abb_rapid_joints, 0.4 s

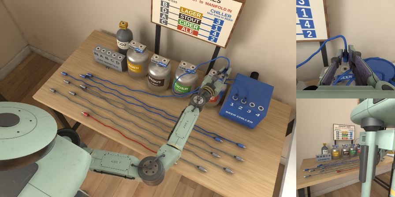R joints 83 99 -91 82 10 -12 -91, 900 -451 1062, 97 -24 1, -24 -97 0, 15. Torso joints 574. Base. Camera 96 -431 1950, 47 23 -85, 46 -89 1
MoveAbsJ [83.2,99.4,-90.7,81.7,10.4,-12.2,-91.4], vmax, fine, tool0;
g_MoveTo 15.4;
Set_torso [573.8];
Set_base [0.0,0.0,0.0];

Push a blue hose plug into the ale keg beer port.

MoveAbsJ [83.9,97.5,-90.2,82.8,9.1,-12.7,-91.5], vmax, fine, tool0;
g_MoveTo 0.0;
